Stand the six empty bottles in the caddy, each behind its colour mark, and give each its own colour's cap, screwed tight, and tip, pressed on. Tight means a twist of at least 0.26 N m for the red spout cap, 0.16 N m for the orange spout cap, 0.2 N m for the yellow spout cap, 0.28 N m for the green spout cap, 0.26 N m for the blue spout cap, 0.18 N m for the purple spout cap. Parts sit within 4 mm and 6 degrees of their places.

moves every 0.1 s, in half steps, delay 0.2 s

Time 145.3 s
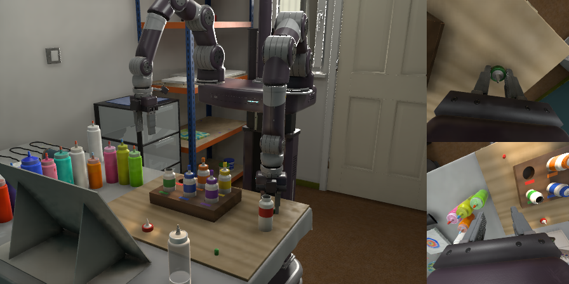C517 R438592576500600500577500436056e464478606 L545646525500600500599500486033e548519533

R533506478476488518500 L499426504
R535530477476486516497 L499432504
R536542475477486514500e518528489 L496436499500502500500e505468507
R534542474479486514500 L494438499
R531536476479488512500 L487442505
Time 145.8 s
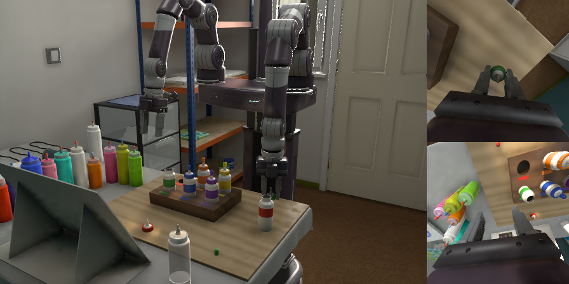C517 R445594572489598484582500443058e469477607 L545631525500600500599500486033e551506540

R531532478480490510500 L480450508
R528534481480490510500 L478456510
R526536481482490511505 L476456507
R527538477480486510500 L470456508502496500500
R527550467469476512497 L440458516500472500500
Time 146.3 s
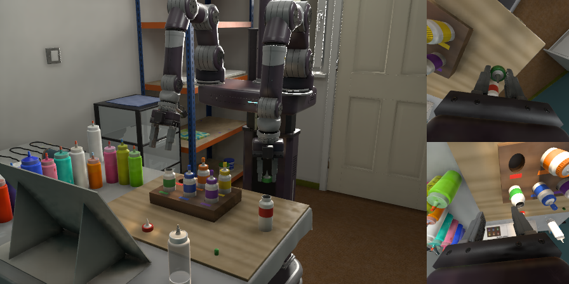C517 R452605565481592465588500452058e473486603 L541617526500600500599500485033e550493546

R531564457458464514500 L409462527500446500500
R525568456453460511500 L391472533500434500500
R518564459451460509500 L387486534502430502500
R515554466456466505500 L385492534502426502500
R511540476465474503500 L385494534500424502500
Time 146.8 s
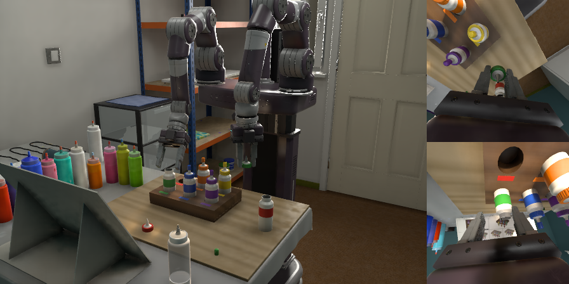C517 R459620554483574435597500475060e471508595 L522607531501600499598499518033e541487555

R507522487477484502500 L385492534500422502500
L387492534500420502500
R502500502 L387492534500418502500
L385494534499416504500
L385496534499412504500
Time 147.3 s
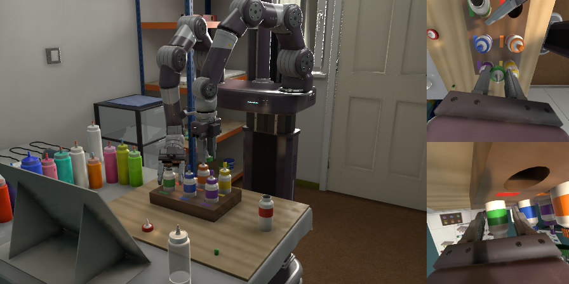C517 R461629548496554416600500495060e463529596 L491605541502600500562499579033e525491562

L392500531500416502500
Re528500542 L424520523500442502500e470526508
L459538512499472504500
L484528507
L496510501500498502500
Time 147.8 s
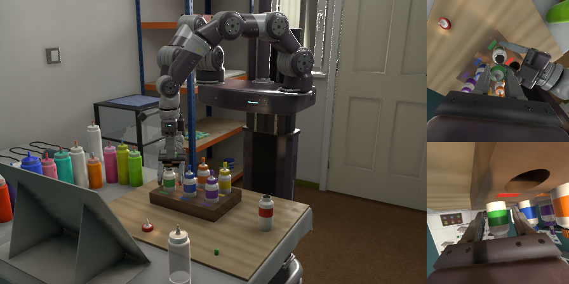C517 R461630548496554416600500495060e465530600 L463606549501600500495500600033e511502567

hold
hold
hold
hold
L504498499
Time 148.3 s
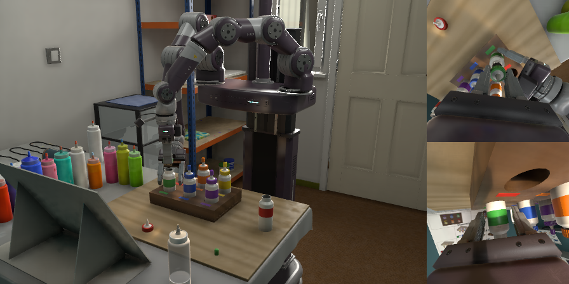C517 R461629548496554416600500495060e467529602 L461610549500600500490500600033e508505567

hold
hold
hold
R500498498 L502516498
R498496498 L504532499
L502532498500498500500
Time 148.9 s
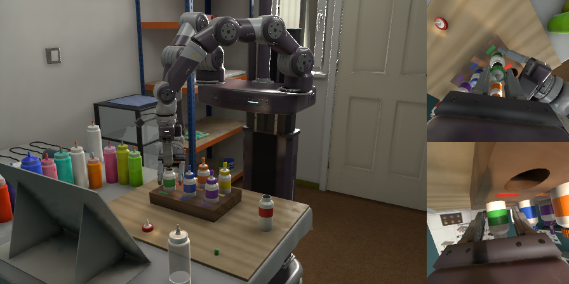C517 R461629548496554416600500495060e467529602 L461610549500600500490500600033e509505567

L502522498
L504516501
R504498501500502500469 L504514501500508502500
L502508500500550502500
R502498500 L504502501500594500500
